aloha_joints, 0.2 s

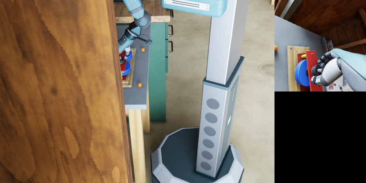R joints -32 76 128 -62 -33, 360 179 950, 26 -22 -94, 54 84 -5, 44, tips 15 18 125, 23 79 125, 6 75 125. Torso joints 966. Base. Camera -408 1299 1847, 40 -66 -63, -87 -48 -6
[-0.554, 1.322, 2.228, -1.085, -0.577, 0.46, 0.015, 0.018, 0.125, 0.023, 0.079, 0.125, 0.006, 0.075, 0.125, 0.966, 0.000, 0.000, 0.000]

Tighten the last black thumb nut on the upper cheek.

[-0.556, 1.321, 2.231, -1.084, -0.572, 0.38, 0.015, 0.023, 0.125, 0.025, 0.079, 0.125, 0.007, 0.070, 0.125, 0.966, 0.000, 0.000, 0.000]
